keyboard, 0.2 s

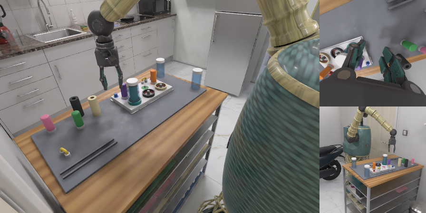R -205 349 641, 0 100 0, -98 0 -21, 50. Base. Camera 546, -1 60 80, 100 2 0

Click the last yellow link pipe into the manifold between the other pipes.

> a27 f8 s37 q8 x16
